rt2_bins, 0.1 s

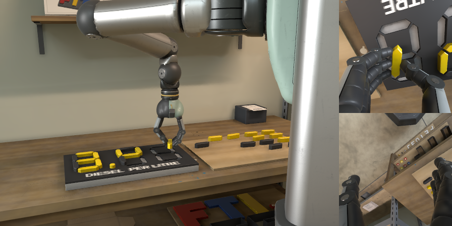R 396 -144 277, 0 0 -100, 0 100 0, 126, tips 0 -75 145, 23 74 147, 0 74 147, -23 74 147. L 349 455 77, 0 0 -100, -28 96 0, 12, tips 0 16 144, 23 -13 146, 0 -13 146, -23 -13 146. Base. Camera -683 144 425, 93 28 -23, 29 -96 -1

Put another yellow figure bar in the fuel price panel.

0 128 128 128 128 128 128 0 128 128 128 128 128 128 128 128 128 128 128 128 116 139 128 128 128 142 255 128 128 128 128 128 128 128 128 128 128 128 128 128 128 128
